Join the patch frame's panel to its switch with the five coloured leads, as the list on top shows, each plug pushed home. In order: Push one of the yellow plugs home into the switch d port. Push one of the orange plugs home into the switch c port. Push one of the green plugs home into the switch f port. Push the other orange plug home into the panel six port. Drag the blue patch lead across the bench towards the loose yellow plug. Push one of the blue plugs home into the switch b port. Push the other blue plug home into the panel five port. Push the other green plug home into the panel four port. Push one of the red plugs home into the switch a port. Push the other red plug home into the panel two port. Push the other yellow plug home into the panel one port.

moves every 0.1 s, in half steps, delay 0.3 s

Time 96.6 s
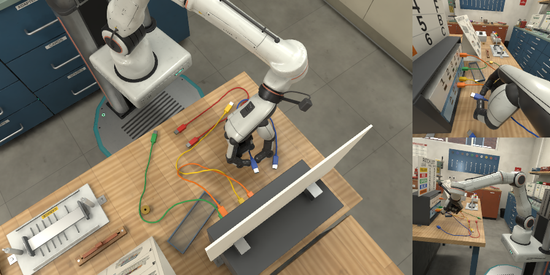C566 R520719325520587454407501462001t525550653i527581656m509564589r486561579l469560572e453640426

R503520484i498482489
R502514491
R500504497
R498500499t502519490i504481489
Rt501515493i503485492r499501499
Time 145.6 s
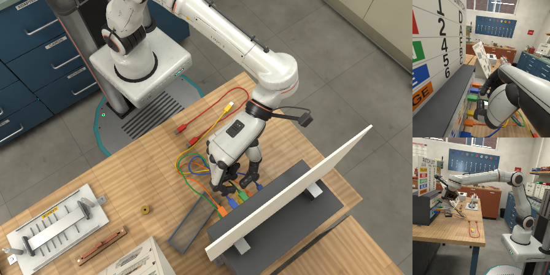C566 R508701307506585447412480457002t524549654i525584657m509561605r486557594l469555585e450640423

R487500552501528483500t500498500i500503500
R489508553503532481500
R487510552503532481500
R484514549503534484500
R484516547505534485500
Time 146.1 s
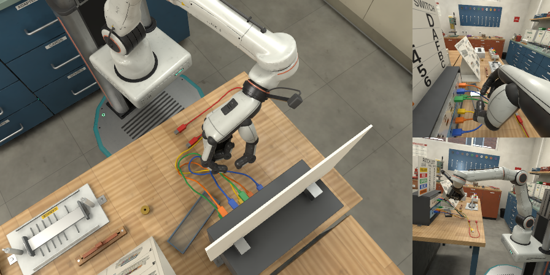C566 R505699320507584445403494478008t524546654i525588657m509562606r486557594l469555585e448638427

R484520547505534488500
R482520545505534488500
R482522543505536491500
R481524541506536492500
R480526538505536494500
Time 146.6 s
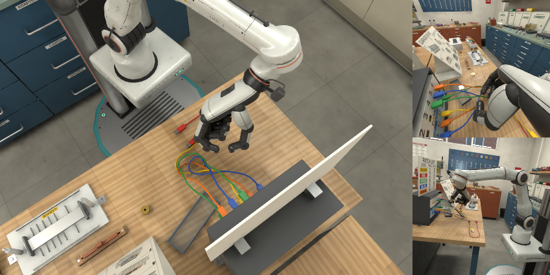C566 R500704334500584446401509513008t524546654i525588657m509562606r486557594l469555585e448638427

R479526537504536495500
R480530536505538497500
R480532533507538498500
R478532531507536501500
R477532530506536502500
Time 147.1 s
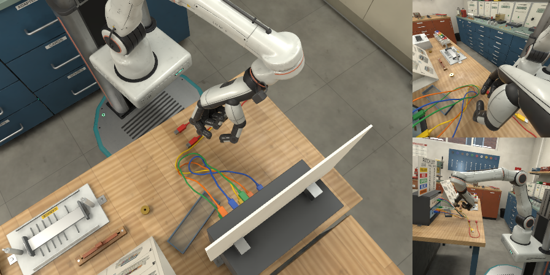C566 R494711345486586451412512546008t524546654i525588657m509562606r486557594l469555585e451640425

R478532529506536502500
R478534526507536504500
R478534523506536505500
R479534522506534505500
R479532519508532506500
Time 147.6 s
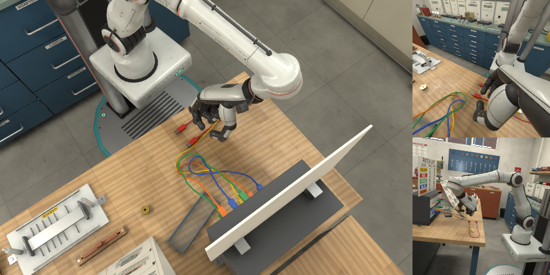C566 R488720353470587461430508571008t524546654i525588657m509562606r486557594l469555585e454643420

R481530516506526508500
R488532511503518505500
R494532508502510501500
R496524502
R497514500
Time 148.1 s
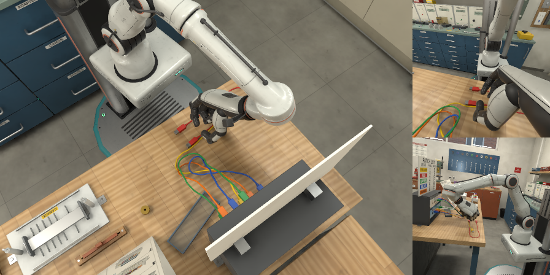C566 R483729359456586475451501587008t524546654i525588657m509562606r486557594l469555585e457647414

R497506500501500498500
hold
hold
hold
R496498499
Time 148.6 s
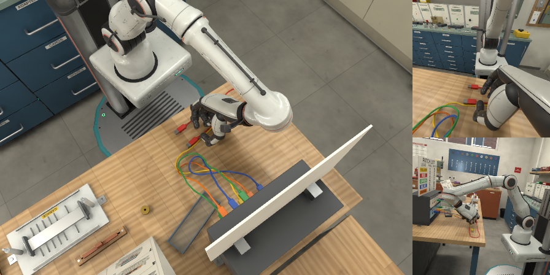C566 R483733359456587476453500588008t524546654i525588657m509562606r486557594l469555585e458648413

R491500495500498500500
R483508489500496500500
R480514486500496500500
R483518489
R490518494500498500500
R494514498
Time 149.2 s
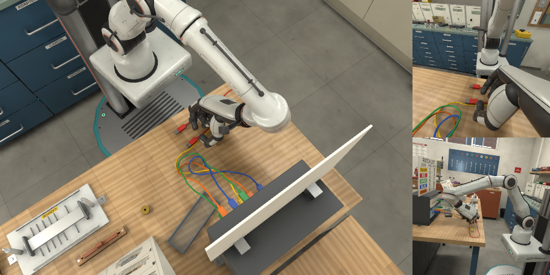C566 R480735357456587476451500587008t524546654i525588657m509562606r486557594l469555585e457648412

R496508502
R495502506
R492498512
R493498515
R491500513
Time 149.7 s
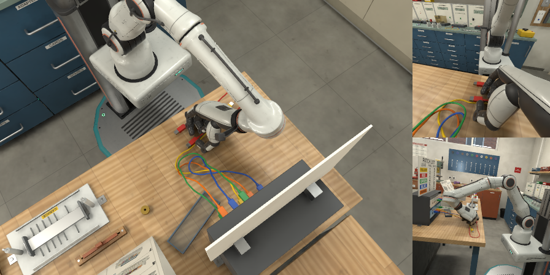C566 R479738356456586475450500587008t524546654i525588657m509562606r486557594l469555585e457648411

R494500508
R496502505
R499508502
R499510502t500504500i500497500
R497508500t500506500i500496500
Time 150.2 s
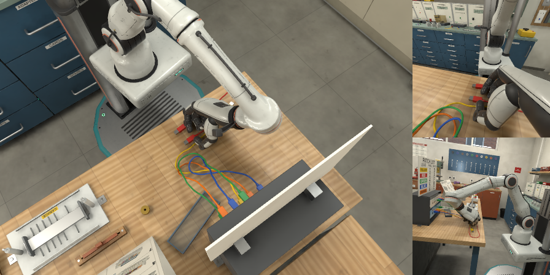C566 R477739359456587475450500587008t524546654i525588657m509562606r486557594l469555585e456646413

R497508500t499500501i500495501
Ri500495500
Ri500495500
Rt498498501i501494500
Rt499506499i501493497m500500498r500500499l501501498
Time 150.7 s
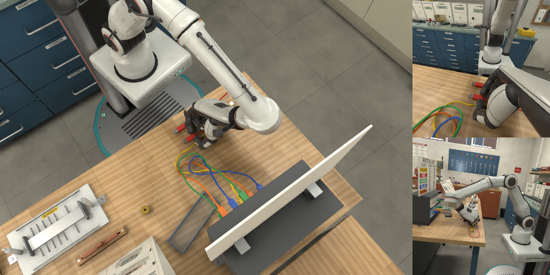C566 R478740358457586475450500587003t526548654i525584657m509562605r486557594l469555585e456647413

Rt500514495i503487492m500500495r500500496l501501496
Rt501521492i504482488r500500496
Rm500500495r500500496l501501496
Ri504482489m500500495r500500496l501501496
Rr500501496
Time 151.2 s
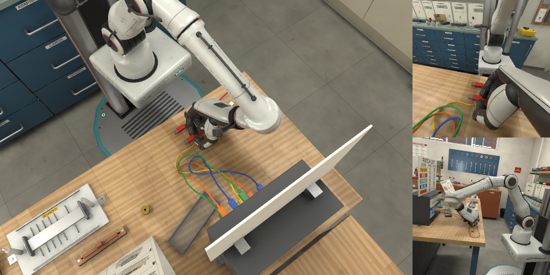C566 R478740358457587475450501587001t526548653i526579656m509562601r486557590l470556581e456647413

R493502502m500500496r500501496l500501497
R493496502m500500496r500501496l500501497
R493484505502494501500
R494474508500486500500t501520491i504481488m500501496r500501497l500501497
R492466512500480500500t501518492i504482489
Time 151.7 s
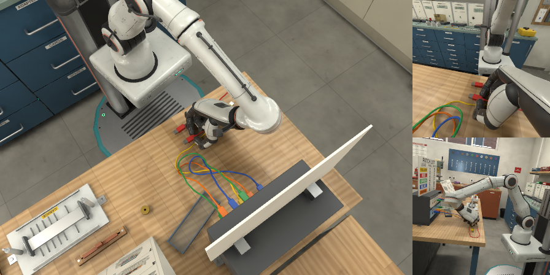C566 R478739358457587475450500587000t526549654i526580657m509562595r486557584l470558576e456646413

R491466516500476500500t501520491i504480488m500501497r499502498l500501498
R492468519500474500500m500501498
R490468521502472501500m500501499r499502499
R489466519500472503500r500502499
R489466519499474502500
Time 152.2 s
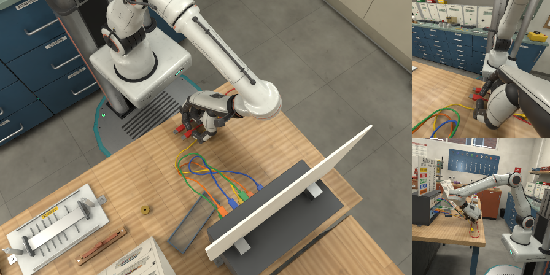C566 R476732361462587468436501577000t526550654i526580657m509563589r486559580l469559573e450640422

R489466519499474502500
R490468518500474500500
R490468518502474501500
R490470518500476503500
R491478513499482502500
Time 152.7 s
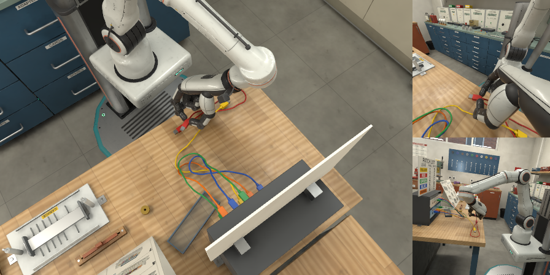C566 R474723366472587459418501557001t526550654i527580658m509564589r486561580l469559572e440634433

R495486509500490500500
hold
Rt502518492i503481489
Rt501513494i502485491m500501499r499501498l500500499
Rt500509496i502490494l500501499
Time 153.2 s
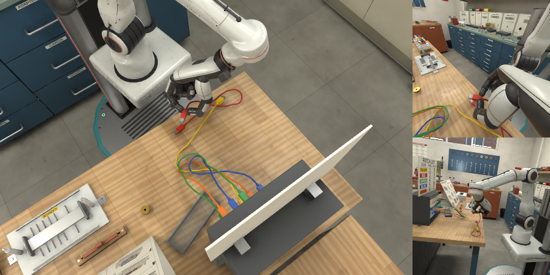C566 R473717369480587454409501541001t526550654i527580658m509564589r486561580l469559572e433632439

hold
R500498500r500500501l501500500
R504498498500498500500m500499501r500500501l501499501
R514498493500492500500
R529496488500482497500
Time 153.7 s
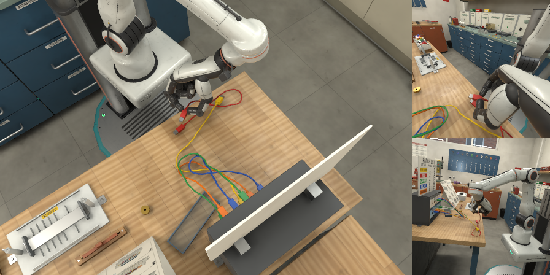C566 R473717369479587455409500542002t526550654i526580658m509565588r485562578l468560571e434632439

R545494481500474494500
R557494473500470494500t501510496i502489494
R564494465498466496500t501512495i503487492
R569494459500464497500t501514494i503485491
R570496455500464497500t501516493i503483490
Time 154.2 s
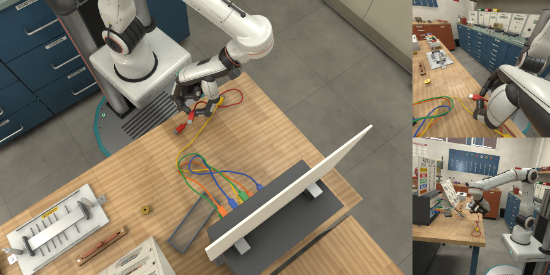C566 R484716364490587452403502525001t526550654i526580658m509564589r485561579l468560572e436633438

R573498449498464496500t502518492i504481489
R572500443497462497500t502519491i504480488
R570502436498462499500
R568504432497464500500
R564506428497466500500t502519491
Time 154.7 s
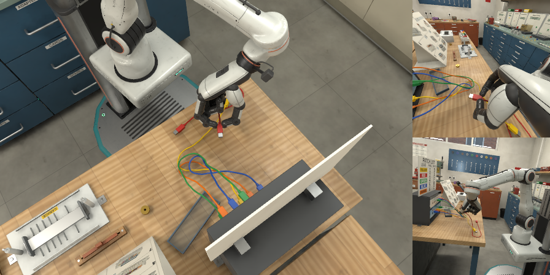C566 R503716352505587451400504495001t526550654i526580658m509564589r485561579l468560572e444635435

R558508426496466502500
R547508430496470502500
R536510439496476499500
R525514455496486499500
R513514472497492500500
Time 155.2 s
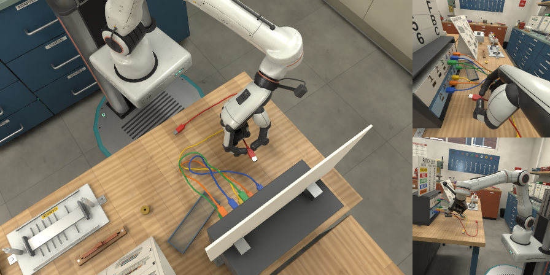C566 R522719331519587455408500462000t526550654i528580658m509564589r485561579l468560572e453640428

R506510484
R501506493
Rt502518492
R498500499498500499500t502513494i501485491m500501499r500500499l500500499
R497498500t501509496i500489493r500501498l500501499
